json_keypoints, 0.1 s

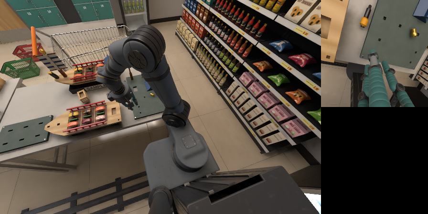R 437 199 111, 13 -16 -98, 88 -44 18, 35. Base. Camera 5 148 727, 50 -16 -85, -30 -95 0
{"arm": {"points": [421.6, 218.1, 229.0, 412.4, 211.5, 106.4, 461.0, 187.4, 116.4]}, "base": [0.0, 0.0, 0.000]}

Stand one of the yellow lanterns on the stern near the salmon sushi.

{"arm": {"points": [426.4, 226.4, 220.1, 421.5, 212.3, 97.9, 472.9, 196.5, 110.1]}, "base": [0.0, 0.1, 0.000]}
